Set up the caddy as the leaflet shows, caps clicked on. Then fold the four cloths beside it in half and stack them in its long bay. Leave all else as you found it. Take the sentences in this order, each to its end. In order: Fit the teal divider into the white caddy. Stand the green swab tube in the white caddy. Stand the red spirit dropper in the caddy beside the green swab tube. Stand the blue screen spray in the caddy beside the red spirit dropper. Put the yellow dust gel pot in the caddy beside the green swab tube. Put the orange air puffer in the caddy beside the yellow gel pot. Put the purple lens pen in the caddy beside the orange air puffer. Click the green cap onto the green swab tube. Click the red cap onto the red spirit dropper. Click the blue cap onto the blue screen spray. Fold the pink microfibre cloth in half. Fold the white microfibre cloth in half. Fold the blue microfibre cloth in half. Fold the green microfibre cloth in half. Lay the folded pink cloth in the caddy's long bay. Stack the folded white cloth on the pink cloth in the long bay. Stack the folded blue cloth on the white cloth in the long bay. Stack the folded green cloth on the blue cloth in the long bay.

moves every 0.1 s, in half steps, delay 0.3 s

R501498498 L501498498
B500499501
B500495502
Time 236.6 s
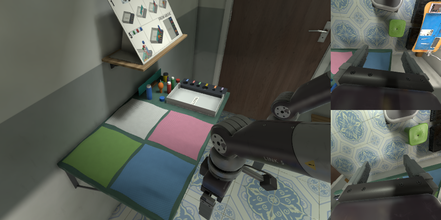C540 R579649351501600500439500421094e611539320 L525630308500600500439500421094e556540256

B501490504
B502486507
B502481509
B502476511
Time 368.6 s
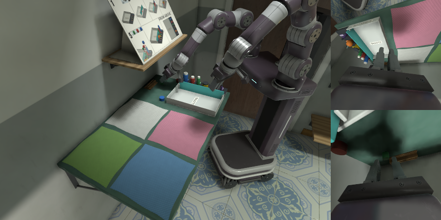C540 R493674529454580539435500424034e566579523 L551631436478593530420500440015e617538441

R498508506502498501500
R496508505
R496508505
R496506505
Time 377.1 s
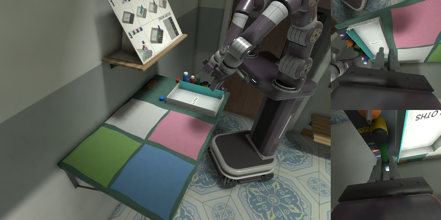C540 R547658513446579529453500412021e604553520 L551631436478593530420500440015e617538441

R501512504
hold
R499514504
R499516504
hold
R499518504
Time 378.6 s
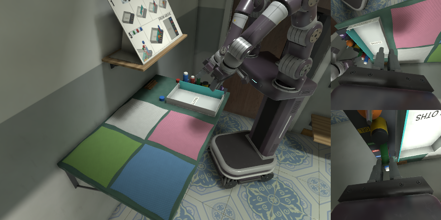C540 R547658513446579529453500412021e604553521 L551631436478593530420500440015e617539441

hold
hold
R502502501
R502504501
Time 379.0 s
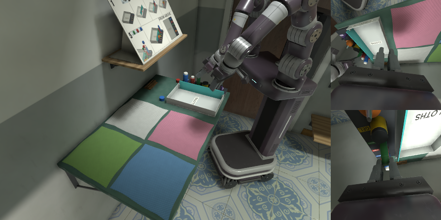C540 R547657513446579528453500412021e604552521 L551631436478593530420500440015e617538441

hold
hold
hold
R503500503500500500515
hold
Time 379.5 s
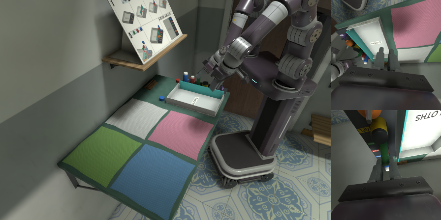C540 R547658513446579528453500412021e604552521 L551631436478593530420500440015e617538441

hold
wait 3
R505486498
R510472495
R513468498498500499500
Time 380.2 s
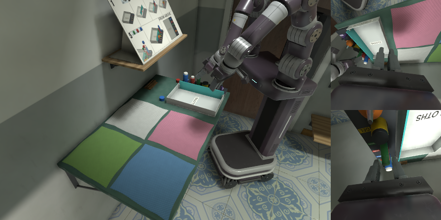C540 R547658513446579529453500412036e604552521 L551631436478593530420500440015e617538441

R514472507496498494500
R515480524494496487500
R513488536490494480500
R509496541489492477500
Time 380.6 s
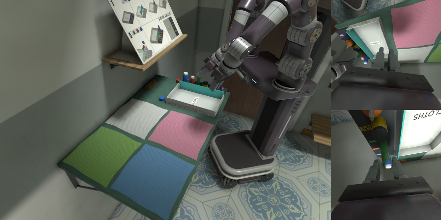C540 R549654512446580528453500412036e607550522 L551631436478593530420500440015e617538441

R505502542489490477500
R496504541494486481500
R487506542496480486500
R481510542498476487500
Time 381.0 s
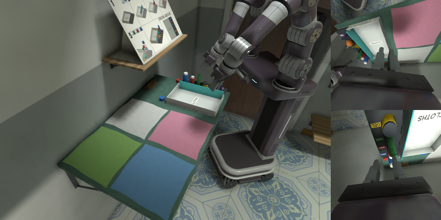C540 R551651519458589519458499409036e608543532 L551631436478593530420500440015e617538441

R480510540498474487500
R479510537498474487500
R479510535498476487500
R483510530498476487500
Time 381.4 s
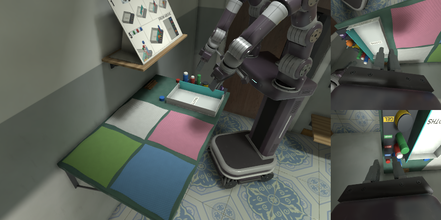C540 R549653527466593511470500405036e604541535 L551631436478593530420500440015e617538441

R483508526498474489500
R480506521498474495500
R478506520497472501500
R477508517499472504500
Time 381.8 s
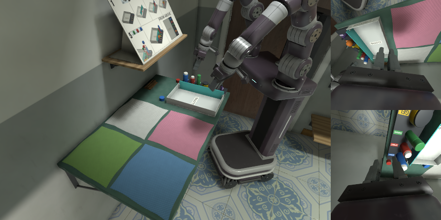C540 R544656534474597504487500401036e594540539 L551631436478593530420500440015e617538441

R475510517501472504500
R474512514500472506500
R475510512500472506500
R476508509498472506500
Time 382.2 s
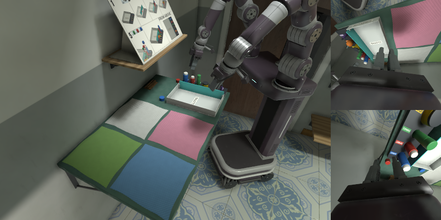C540 R539658539476597496509499400036e588543543 L551631436478593530420500440015e617538441

R478508507498470506500
R478510507500472506500
R479510505500472506500
R482510504498472506500e480516514
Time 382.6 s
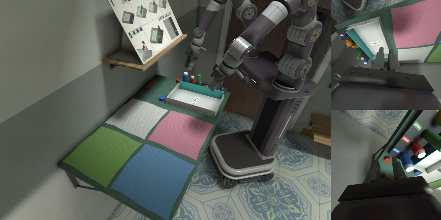C540 R533661541474596490529498404036e584546547 L551631436478593530420500440015e617538441

R482510502498472506500e480516514
R482510502498472506500e481516512
R483512500498472506500
R485510499495474507500
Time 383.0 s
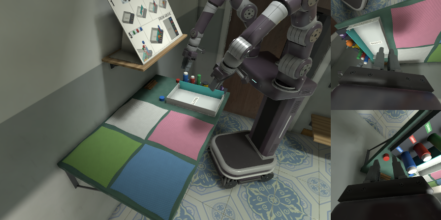C540 R529663542473595485546499411036e581549549 L551631436478593530420500440015e617538441

R487512495494474506500
R487514494494474506500
R487514494494474506500
R489514494494474506500
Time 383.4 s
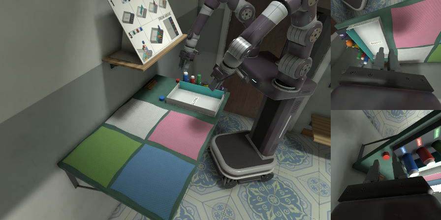C540 R525666542473593476565499424036e576554552 L551631436478593530420500440015e617538441

R490514492494474506500
R492514493494476506500
R493512495495478507500
R493508495496482505500
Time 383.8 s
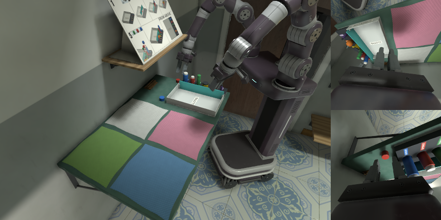C540 R522670541476591466579498438036e572559555 L551631436478593530420500440015e617538441

R495506496497488503500
hold
R503500499499498502500
hold
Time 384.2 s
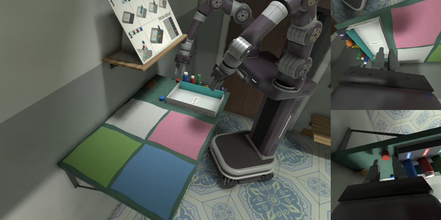C540 R520673539478589459587499451036e570563557 L551631436478593530420500440015e617538441

hold
hold
hold
hold
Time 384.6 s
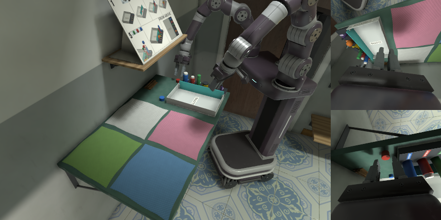C540 R520673539478588458588500453036e570563557 L551631436478593530420500440015e617538441

hold
R501498498
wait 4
R503502499
R501506496
R499510496
R499510496
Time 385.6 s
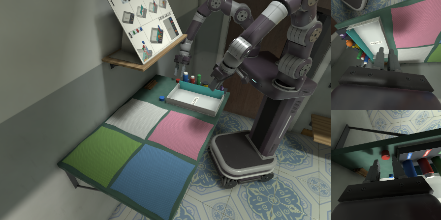C540 R520673539478588458588500453036e570564556 L551631436478593530420500440015e617538441

R499508496
R499508496
R499508497
R501510498
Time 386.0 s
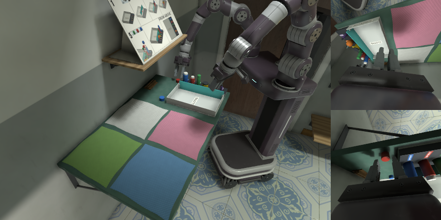C540 R519675538478588458588500453036e568565556 L551631436478593530420500440015e617538441

R501510496
R499508496
R499508496
R499508496
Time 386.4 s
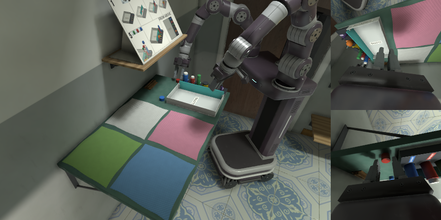C540 R519678537478588458588499453036e567567556 L551631436478593530420500440015e617538441

R499508496
R501506498
hold
hold
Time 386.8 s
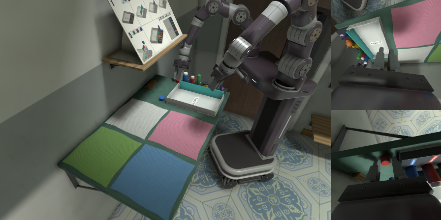C540 R518680537478588458588500453036e566569555 L551631436478593530420500440015e617538441

hold
R503498499502500501464
hold
hold
hold
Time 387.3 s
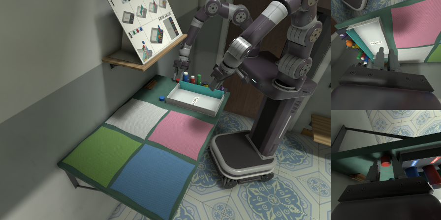C540 R518681536478588458588500453036e566569555 L551631436478593530420500440015e617538441

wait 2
R502486505500504500500
R505474510501508498500
R506468513501512498500
R507468511501516498500
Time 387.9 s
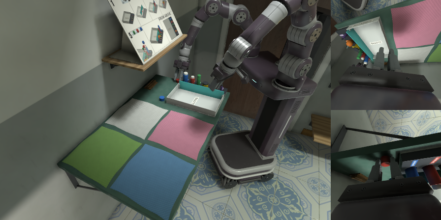C540 R518681536478588459588500453026e566569555 L551631436478593530420500440015e617538441

R509470511503522497500
R513470511506526494500
R518470508506526494500
R521468507505526493500
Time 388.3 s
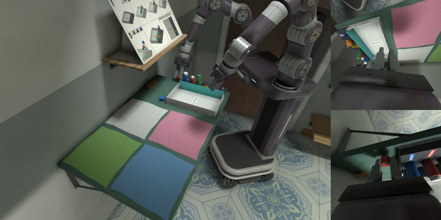C540 R519674539475589462582499443026e571562555 L551631436478593530420500440015e617538441

R521470505505526493500
R522474503505526493500
R523478502505526493500
R521480501506528494500
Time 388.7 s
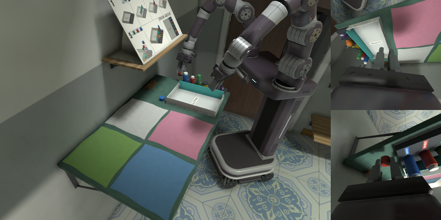C540 R523668541472592471569499428026e576555552 L551631436478593530420500440015e617538441

R519482500507528492500
R519482500505526493500
R520484498503526492500
R520484496502528494500
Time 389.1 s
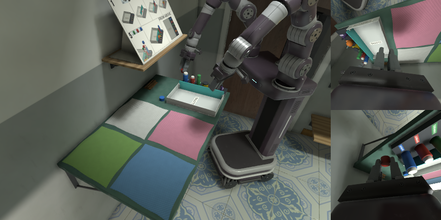C540 R526664541471594480555499417026e580550550 L551631436478593530420500440015e617538441

R521486495500530494500
R522486493500530494500
R522488493500528494500
R520488490502528494500
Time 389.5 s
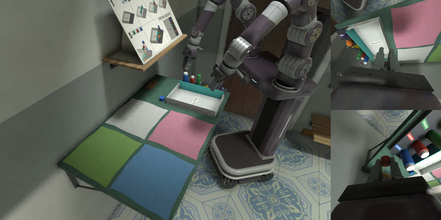C540 R531660541473596489535500406026e584545546 L551631436478593530420500440015e617538441

R521488488502528494500
R521488488500528494500
R520490486500530494500
R519490483502530494500
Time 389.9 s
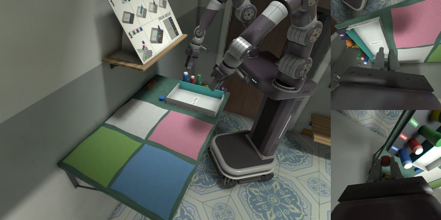C540 R534657539475597495518499402026e587543544 L551631436478593530420500440015e617538441

R515492482502528501500
R512492483502526507500
R509492480502526511500
R508494477502526511500
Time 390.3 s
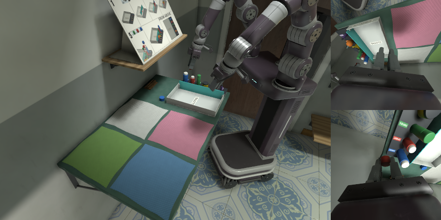C540 R538655536478598501497500400026e590541540 L551631436478593530420500440015e617538441

R508496471502526513500
R507498467502526513500
R504500463502526513500
R500502464502524513500
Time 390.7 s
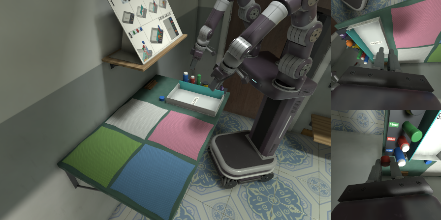C540 R540654531471595508476501403026e593540535 L551631436478593530420500440015e617538441

R494506468504520514500
R493508472506514515500e490516467
R492510474504510512500e488516468
R491510476503506510500e490516473
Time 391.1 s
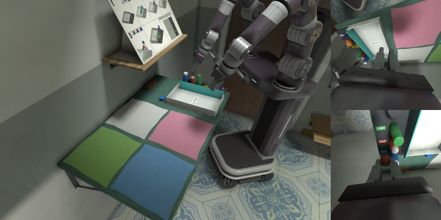C540 R540654524465593515461500408026e595542530 L551631436478593530420500440015e617538441

R496506486e494512485
R499500496e498504495
Re498500499
hold
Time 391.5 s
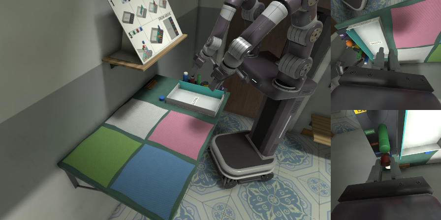C540 R538657518459588522453500412026e592546523 L551631436478593530420500440015e617538441

hold
hold
hold
R503500503
hold
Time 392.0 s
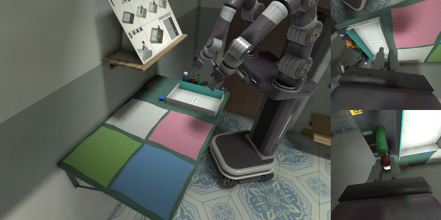C540 R538657517458588522453500412026e592546523 L551631436478593530420500440015e617538441

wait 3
R506500502
hold
hold
R501500503
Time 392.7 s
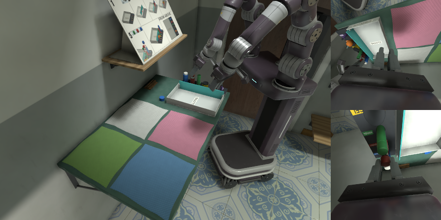C540 R538657518458588522453500412026e592546523 L551631436478593530420500440015e617538441

R501504503
R502504501
R502504501
R502504501
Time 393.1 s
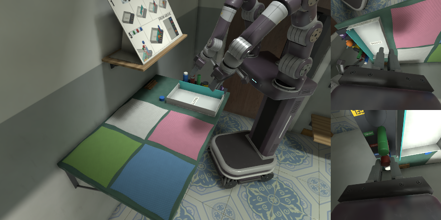C540 R539658518459588522453500412026e592546523 L551631436478593530420500440015e617538441

R502504501
R502506501
R501498503
hold
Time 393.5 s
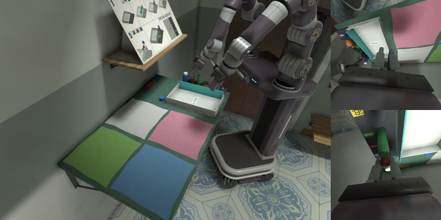C540 R539659518458588522453500412026e592547522 L551631436478593530420500440015e617538441

hold
hold
hold
hold
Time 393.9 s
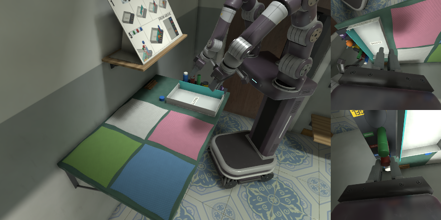C540 R539658518459588522453500412026e592546523 L551631436478593530420500440015e617538441

hold
R503500499
R504498499
R504498499
hold
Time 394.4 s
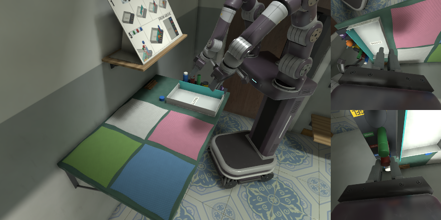C540 R539658518459588522453500412026e592547522 L551631436478593530420500440015e617538441

R502500501
R501502503
R501504503
hold
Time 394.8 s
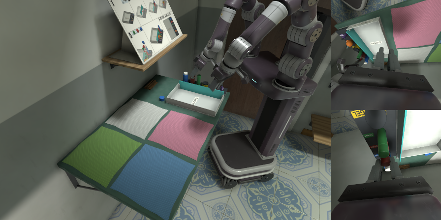C540 R539658517458588522453500412026e592546522 L551631436478593530420500440015e617538441

R502502501
R502504501
R502506501
R502504501
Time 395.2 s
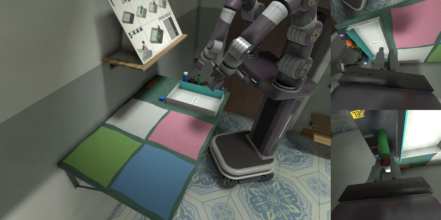C540 R539659518459588522453500412026e592547522 L551631436478593530420500440015e617538441

R502504501
R502504501
R502506501
R501508503
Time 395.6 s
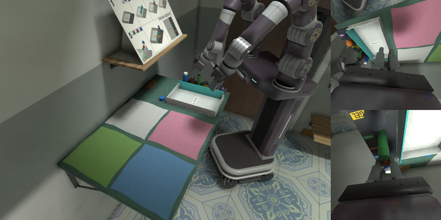C540 R539661518458588522453500412026e591548522 L551631436478593530420500440015e617538441

R501498503
hold
R502498501
hold
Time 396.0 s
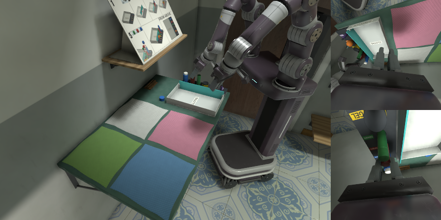C540 R539661517458588522453500412026e591548521 L551631436478593530420500440015e616538441

hold
hold
R502496501
hold
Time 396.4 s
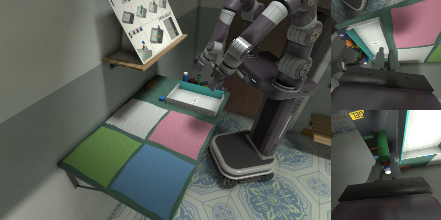C540 R539661518458588522453500412026e591548521 L551631436478593530420500440015e617538441

R501494503
R501494503
R502494501
hold
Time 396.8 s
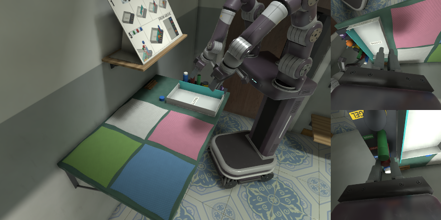C540 R539660518458588522453500412026e591548522 L551631436478593530420500440015e617538441

hold
hold
R501502503
R501504503
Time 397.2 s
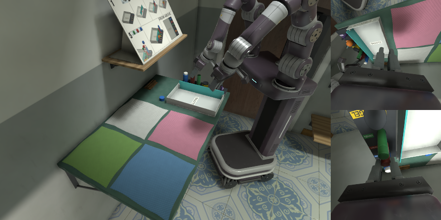C540 R539660518458588522453500412026e591547522 L551631436478593530420500440015e617538441

R502504501
R502504501
hold
hold
hold
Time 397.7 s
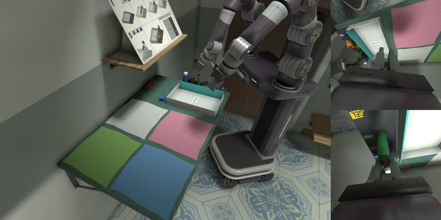C540 R539661518459588522453500412026e591548522 L551631436478593530420500440015e617538441

R502500501500500500517
hold
hold
hold
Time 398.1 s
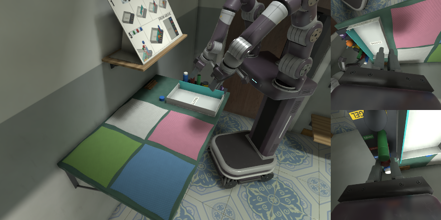C540 R539661518458588522453500412026e591548522 L551631436478593530420500440015e617538441

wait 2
R504484501e514496507 Le506510502
R505470498
R508460494
R501458490
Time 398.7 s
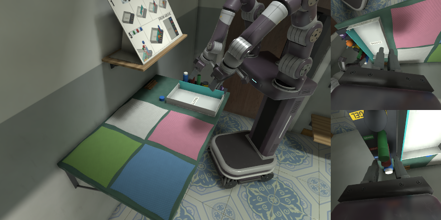C540 R539661518459588522453500412043e592548522 L551631436478593530420500440015e617539441

R486468478
R468480464499502497500
R457494453
R451502451499500497500
